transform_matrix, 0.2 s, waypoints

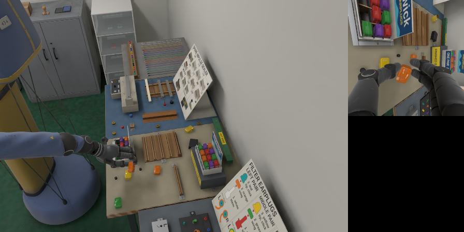R 717 -367 104, 57 32 -76, 78 10 62, 22, tips 0 -23 176, 15 19 177, -15 23 178. Base. Camera 1050 -1228 1188, -10 74 -67, 99 10 -3
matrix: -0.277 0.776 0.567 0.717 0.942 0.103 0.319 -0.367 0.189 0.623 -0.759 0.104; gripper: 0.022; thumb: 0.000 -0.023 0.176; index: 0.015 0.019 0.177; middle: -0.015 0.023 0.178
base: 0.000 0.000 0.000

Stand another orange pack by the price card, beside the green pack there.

matrix: -0.151 0.684 0.714 0.689 0.930 -0.147 0.337 -0.343 0.336 0.715 -0.614 0.114; gripper: 0.006; thumb: 0.000 -0.019 0.175; middle: -0.015 0.016 0.176
